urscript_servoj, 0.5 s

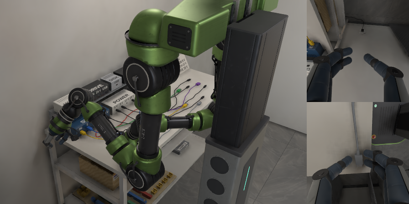R joints -54 -14 112 -30 -71 -122, 321 35 800, 0 8 -100, -100 -2 0, 24, tips 0 -21 145, 12 20 146, -12 20 146. L joints -3 -4 129 -41 -99 -95, 493 275 971, 43 -1 -90, 1 100 0, 24, tips 0 21 145, 12 -20 147, -12 -20 147. Torso joints 642. Base. Camera -384 870 1764, 49 -70 -51, -81 -59 3
servoj([-0.9475, -0.2447, 1.9602, -0.5297, -1.2424, -2.1312]) # right
rq_move(207) # right
set_thumb([0.000, -0.021, 0.145]) # right
set_index([0.012, 0.020, 0.146]) # right
set_middle([-0.012, 0.020, 0.146]) # right
servoj([-0.0471, -0.0639, 2.2491, -0.7212, -1.7224, -1.6563]) # left
rq_move(207) # left
set_thumb([0.000, 0.021, 0.145]) # left
set_index([0.012, -0.020, 0.147]) # left
set_middle([-0.012, -0.020, 0.147]) # left
set_torso([0.642])
set_base([0.000, 0.000, 0.0000])

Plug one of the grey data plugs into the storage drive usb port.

servoj([-0.9479, -0.2454, 1.9413, -0.5327, -1.2256, -2.1203]) # right
rq_move(237) # right
set_thumb([0.000, -0.014, 0.145]) # right
set_index([0.012, 0.014, 0.146]) # right
set_middle([-0.012, 0.010, 0.147]) # right
servoj([-0.0467, -0.0628, 2.2471, -0.7208, -1.7219, -1.6562]) # left
rq_move(206) # left
set_base([0.000, 0.000, 0.0002])
